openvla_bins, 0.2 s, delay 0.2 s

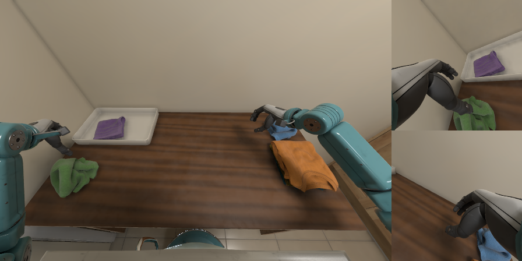R 254 -27 557, -34 49 80, 0 -85 52, 41, tips 15 19 124, 21 75 125, 4 75 125. L -452 39 451, -9 53 84, 62 69 -37, 83, tips 15 2 124, 21 -96 125, 4 -96 125. Base. Head 0 49. Camera 1353, 0 -66 -75

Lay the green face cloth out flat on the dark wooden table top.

128 128 128 128 128 128 110 128 128 128 128 128 128 128 128 128 122 134 124 127 124 125 220 128 128 128 128 128 128 128 128 128 128 128 128 128 128
